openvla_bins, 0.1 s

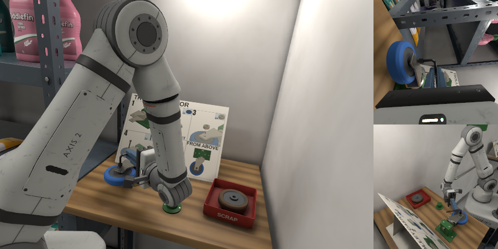R -181 96 708, -68 -29 67, 10 -94 -31, 6. Base. Camera 469, 10 -94 -32

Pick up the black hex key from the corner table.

128 128 128 128 128 128 38 128 128 128
